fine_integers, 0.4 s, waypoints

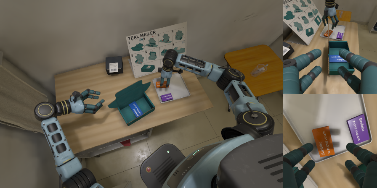R 516 -294 899, -1 1 -100, -70 71 1, 58, tips 18 -37 131, 19 37 131, -19 37 131, -19 -37 131. L 568 119 1076, -11 -86 -50, -99 13 0, 30, tips 19 23 131, 19 -23 131, -19 -24 132, -19 23 131. Base. Camera 225 118 1701, 34 -26 -90, -62 -79 -1
51573,-29385,89857,11934,-29009,-185,5767,1845,-3701,13113,1857,3686,13077,-1857,3722,13141,-1857,-3699,13140,56806,11888,107649,14636,-16644,8523,2991,1854,2334,13096,1857,-2277,13074,-1857,-2369,13155,-1857,2309,13081,0,0,0

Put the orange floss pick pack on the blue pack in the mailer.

53067,-30681,89822,14890,-27651,-51,5721,1846,-3717,13111,1857,3680,13056,-1857,3713,13148,-1857,-3689,13147,56803,11905,107642,14629,-16644,8527,3002,1854,2264,13116,1857,-2314,13112,-1857,-2361,13160,-1857,2319,13077,4,-2,-3
